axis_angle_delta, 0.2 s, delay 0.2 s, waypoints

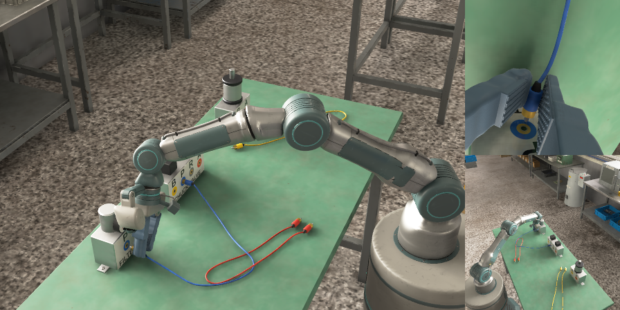R 589 517 48, -7 37 -93, -15 92 37, 13. Base. Camera -301 1374 1180, 47 -67 -57, -82 -57 -1

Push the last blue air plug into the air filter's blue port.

position: 1.0 0.1 0.0; rotation: 0.18 -0.31 -0.93 0.9; gripper: 0.7
base: 0.0 0.0 0.0
